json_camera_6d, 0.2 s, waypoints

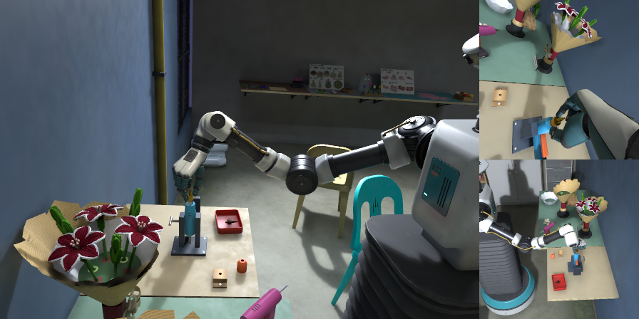R -149 107 995, -7 91 40, -59 29 -75, 11, tips 16 29 124, 15 65 126, 6 44 73, -10 40 64, -22 39 59. Base. Camera 697, 7 -92 -39
{"arm": {"position": [-0.149, 0.107, 0.995], "rotation": [0.803, 0.288, -0.521, -0.592, 0.291, -0.752], "gripper": 0.011, "thumb": [0.016, 0.029, 0.124], "index": [0.015, 0.065, 0.126], "middle": [0.006, 0.044, 0.073], "ring": [-0.010, 0.040, 0.064], "little": [-0.022, 0.039, 0.059]}, "base": [0.000, 0.000, 0.000]}

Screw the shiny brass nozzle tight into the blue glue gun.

{"arm": {"position": [-0.149, 0.106, 0.994], "rotation": [0.935, 0.197, -0.293, -0.347, 0.347, -0.871], "gripper": 0.003, "thumb": [0.015, 0.034, 0.124], "index": [0.015, 0.059, 0.126], "middle": [0.006, 0.044, 0.075], "ring": [-0.010, 0.040, 0.066], "little": [-0.021, 0.039, 0.058]}, "base": [0.000, 0.000, 0.000]}
